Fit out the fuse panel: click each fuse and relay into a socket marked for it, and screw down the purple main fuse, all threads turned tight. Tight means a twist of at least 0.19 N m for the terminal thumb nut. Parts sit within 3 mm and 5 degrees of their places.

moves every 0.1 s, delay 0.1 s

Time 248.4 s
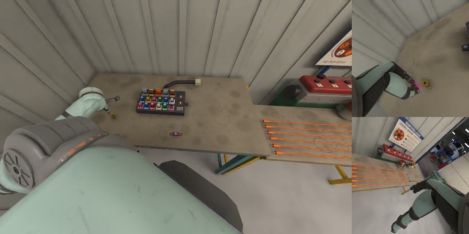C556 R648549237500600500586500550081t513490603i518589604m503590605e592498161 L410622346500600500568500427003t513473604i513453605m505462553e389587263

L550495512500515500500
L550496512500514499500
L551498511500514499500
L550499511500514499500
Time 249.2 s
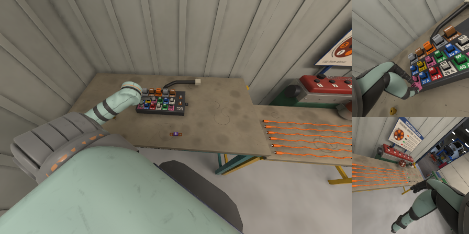C556 R648549237500600500586500550081t513490603i518589604m503590605e592498160 L455621355499600500530501405003t513473604i513453605m505462553e399596292

L550498511499515499500
L550498511500515499500
L547500510500514499500
L542502509500512499500
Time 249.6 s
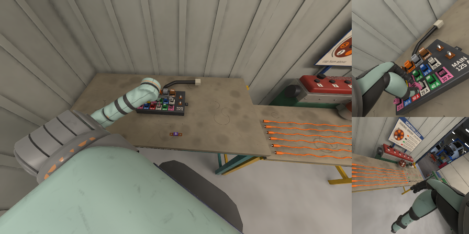C556 R648549237500600500586500550081t513490603i518589604m503590605e592498160 L477621360499600500508500400003t513473604i513453605m505462553e412600307

L534504508500510499500
L525506505500508499500
L515506503500505499500
L506503501
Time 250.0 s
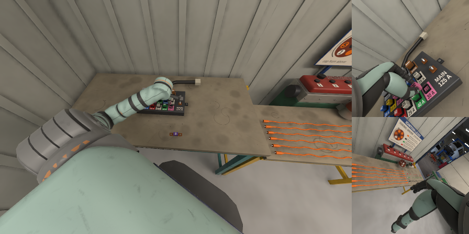C556 R648549237500600500586500550081t513490603i518589604m503590605e592498160 L491624363499600500494500400003t513473604i513453605m505462553e422601314

L500500500500501499500
hold
hold
L499504500501498499500
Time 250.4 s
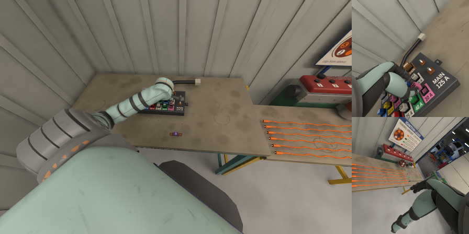C556 R648549237500600500586500550081t513490603i518589604m503590605e592498160 L492624364500600500492500400003t513473604i514453605m505462553e423601314

L498510500502497498500
L498510500
L499508500
L499506500
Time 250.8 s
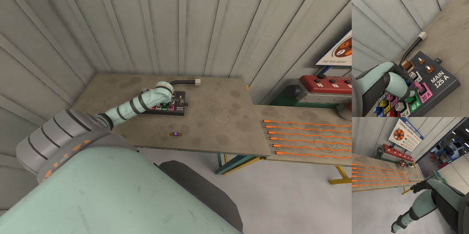C556 R648549237500600500586500550081t513490603i518589604m503590605e592498160 L491629364501600502495502400003t513473604i514453605m505462553e422602312

L499504499t503485495i502513495
L499503499
L499504500e498498501
hold
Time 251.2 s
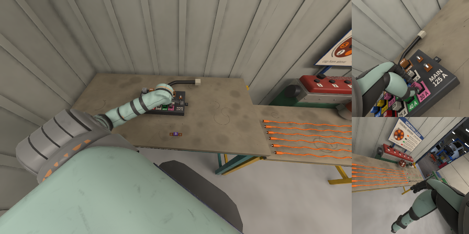C556 R648549237500600500586500550081t513490603i518589604m503590605e592498161 L491631364501600502495502400002t513473604i513453605m505462553e422603312

hold
hold
L500502500t502483494i503517493
L500503500t504472487i506528485m500500501
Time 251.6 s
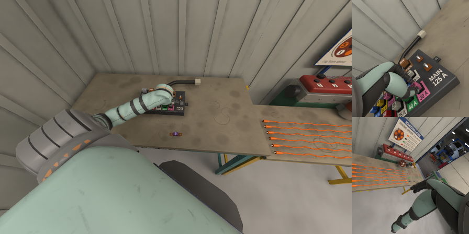C556 R648549237500600500586500550081t513490603i518589604m503590605e592498161 L491631364501600502495502400002t513472604i513453605m505462553e421602312

L499507500t505465480i507534477
L499511500t505465480i506535477m500499500
L499514500m500500499
L499514500
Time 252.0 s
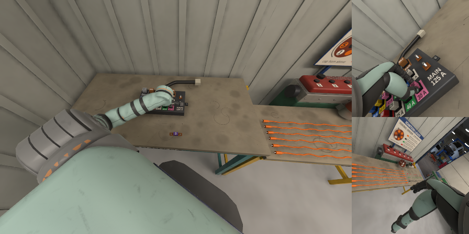C556 R648549237500600500586500550081t513490603i518589604m503590605e592498161 L491633365502600502495502400001t513471604i514454605m505462553e421602312

L499514501t505466481i508535476
L499511502
L499505502
L499498502
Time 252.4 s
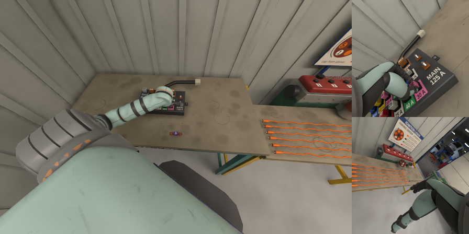C556 R648549237500600500586500550081t513490603i518589604m503590605e592498162 L491633365502600503495503400000t512471603i514453606m505462553e421602313

L499497501
hold
hold
hold
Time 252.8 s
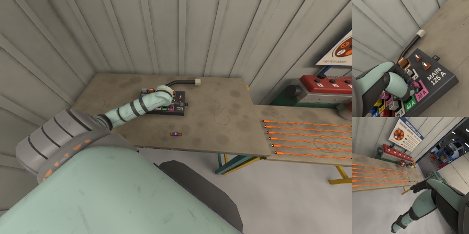C556 R648549237500600500586500550081t513490603i518589604m503590605e592498160 L491633364502600501495502400001t513471604i514453606m505462553e421603311

Lt502481493i504520491
L499498501t500501500i500501500
Li500499500
L499498500t500501500i500498500
Lt500501499
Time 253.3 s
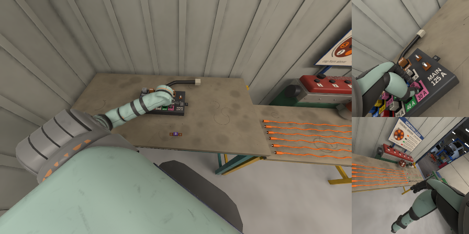C556 R648549237500600500586500550081t513490603i518589604m503590605e592498160 L491633364501600502495502400004t512474604i513452606m505462553e421602312

Lt500501499i500498499
Lt500507500i499491500m500501504
Lt500512501i499486500m500501503
Lt500509501m500501506
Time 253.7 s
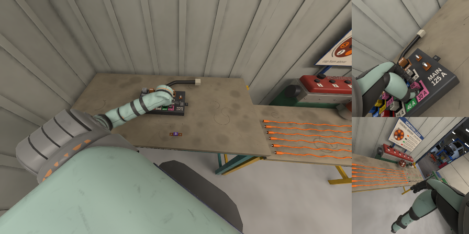C556 R648549237500600500586500550081t513490603i518589604m503590605e592498160 L491633364501600502495502400008t512476604i513449605m505463554e421602311

Lt500504500
Li500498500m500500505
Lm500500504
L499493500
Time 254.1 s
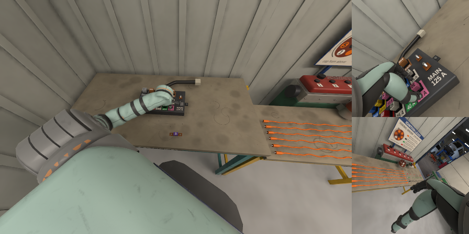C556 R648549237500600500586500550081t513490603i518589604m503590605e592498160 L491632364501600502495502400021t512484604i512437606m505464560e421602311

L499483499
L500473499
L500466500e505494511
L499472500
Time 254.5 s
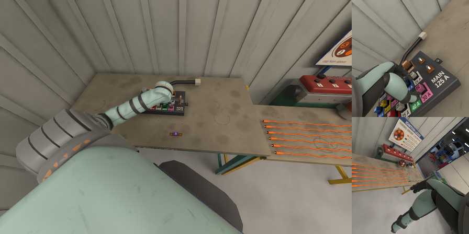C556 R648549237500600500586500550081t513490603i518589604m503590605e592498160 L491626364502600502495502400021t512484604i512437606m505464562e422602313

L499486499
hold
L500499500
hold
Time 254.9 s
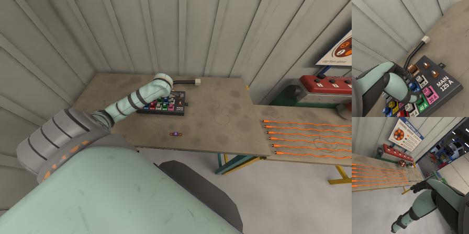C556 R648549237500600500586500550081t513490603i518589604m503590605e592498160 L491619364501600502495502400021t512484604i512437606m505464562e423600315

Lt500501501i500499500
L499499499t500506502i501492501m499499510
Lt500515501i503483500m498487529
Lt501522499i503480499m498468539
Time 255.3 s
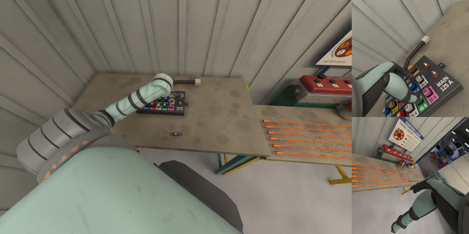C556 R648549237500600500586500550081t513490603i518589604m503590605e592498160 L491619364501600502495502400027t512488605i513432606m505464568e423600315

Lt501520498i504482498m499451531
Lm500462514
Lm500477502
Lm500489500
